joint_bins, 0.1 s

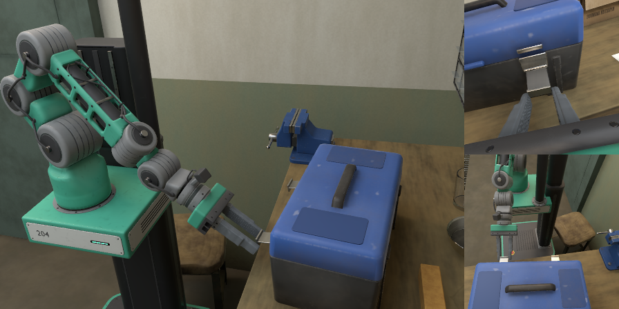R joints -73 -47 78 106 -9 -14 -7, 153 490 78, 10 84 -53, 99 -11 0, 36. Torso joints 529. Camera 884 692 690, -84 -28 -47, -29 96 -6

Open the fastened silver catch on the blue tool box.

127 128 128 128 130 128 129 74 128
